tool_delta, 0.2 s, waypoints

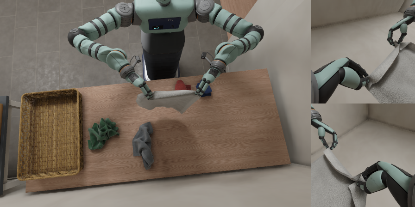R -39 695 175, 48 64 -60, 40 -77 -50, 1, tips 14 37 102, 18 50 105, 3 50 105. L 173 696 187, -41 64 -66, 34 77 54, 0, tips 13 -36 103, 18 -49 105, 3 -47 104. Base. Camera 1186, -1 98 20, 100 1 0

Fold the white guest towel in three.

R499500501500500500499t500513494i499488495m501496498 L500500501500500500500t502486493i499513494m500506497 B526548505
